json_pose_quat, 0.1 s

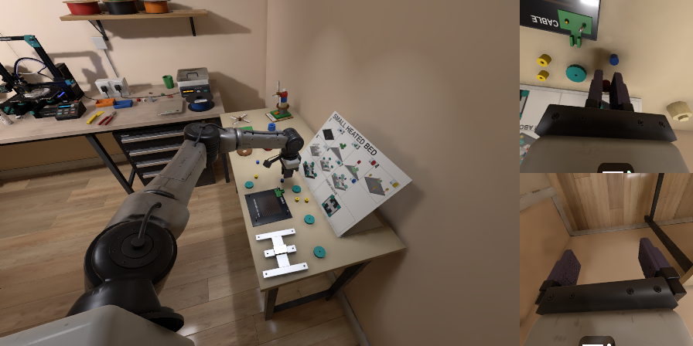R 351 -121 938, 0 0 -100, -1 100 0, 94. L 476 622 862, 0 0 -100, 4 100 0, 15. Base. Head 73 45. Camera 184 78 1463, 21 68 -70, 96 -29 0
{"right": {"position": [0.351, -0.121, 0.938], "rotation": [0.001, -0.005, 1.000, -0.001], "gripper": 0.094}, "left": {"position": [0.476, 0.622, 0.862], "rotation": [0.001, 0.018, 1.000, 0.002], "gripper": 0.015}, "base": [0.000, 0.000, 0.000], "head": [1.272, 0.780]}

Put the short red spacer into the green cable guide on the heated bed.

{"right": {"position": [0.351, -0.121, 0.937]}, "left": {"position": [0.434, 0.598, 0.869], "rotation": [0.000, 0.023, 1.000, -0.002], "gripper": 0.000}}
